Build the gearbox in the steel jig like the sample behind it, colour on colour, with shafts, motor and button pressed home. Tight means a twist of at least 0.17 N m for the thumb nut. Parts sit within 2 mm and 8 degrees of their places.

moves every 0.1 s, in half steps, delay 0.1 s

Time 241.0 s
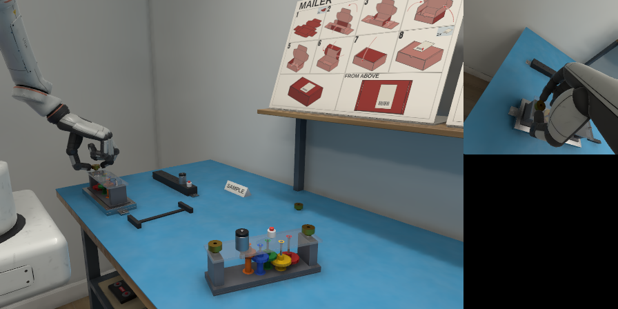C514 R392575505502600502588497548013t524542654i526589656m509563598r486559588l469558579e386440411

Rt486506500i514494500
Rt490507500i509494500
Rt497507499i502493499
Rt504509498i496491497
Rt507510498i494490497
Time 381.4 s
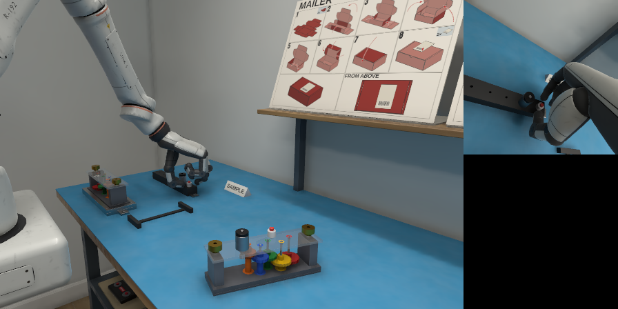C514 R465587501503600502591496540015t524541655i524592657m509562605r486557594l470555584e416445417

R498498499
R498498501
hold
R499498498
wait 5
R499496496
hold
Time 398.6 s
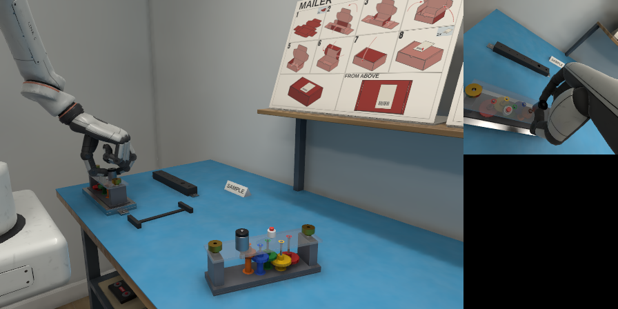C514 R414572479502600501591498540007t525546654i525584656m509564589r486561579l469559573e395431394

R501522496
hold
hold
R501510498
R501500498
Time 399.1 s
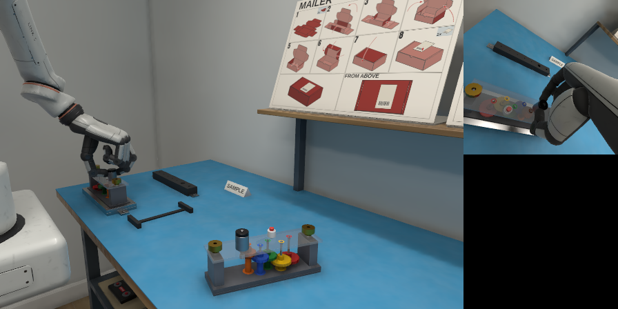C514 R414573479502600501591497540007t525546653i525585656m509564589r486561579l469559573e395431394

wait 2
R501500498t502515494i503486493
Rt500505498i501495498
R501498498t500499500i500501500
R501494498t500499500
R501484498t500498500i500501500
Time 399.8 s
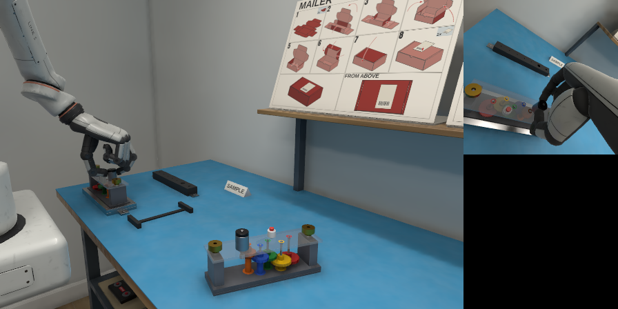C514 R414572479502600500591498541009t525544654i525586657m509564589r486561579l469559573e395431393

R501466498t500498500i500502500
R497442497t500494500i499507499m500499502r500499502l500499502
R492426494t499489501i498513499m500499508l500500504
R480422489t498488504i498514501m500497510r500497508l501497507
R471428486t499493502i499509502m500499510r500498506l501499504
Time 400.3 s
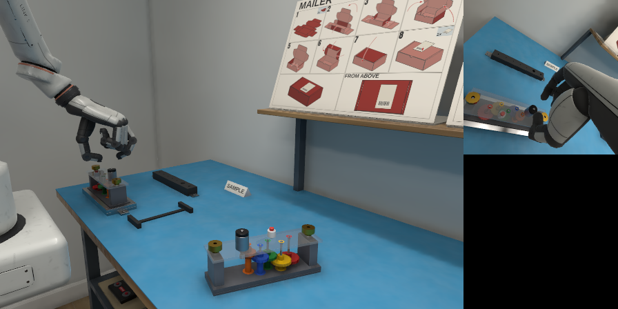C514 R413559478502600501591498541023t524535655i524597656m509563595r486560582l469559575e397428384

R471442486m500500508l502497505
R480460487t500500499r500500503l501498504
R490480493m500500503r500500503l501498504
Rr500500503
Rr500500503l500501502
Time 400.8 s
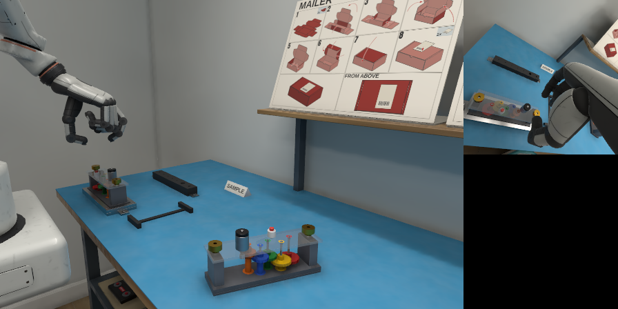C514 R407548476502600501591497541030t523530656i523603658m509562605r486558590l470555583e398426374

Rr500500503
hold
hold
hold
R502500499
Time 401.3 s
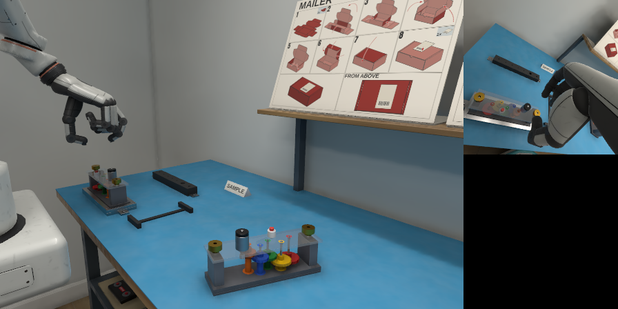C514 R407548476502600500591498541030t523530656i523603658m509562605r486558593l470556585e398426374

hold
hold
hold
hold
hold
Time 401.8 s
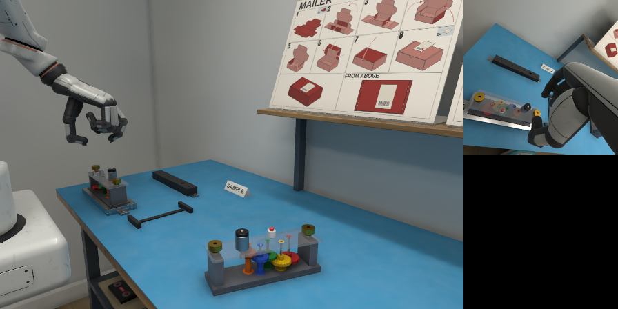C514 R407548476502600500591498541030t523530656i523603658m509562605r486558593l470556585e398426374

done
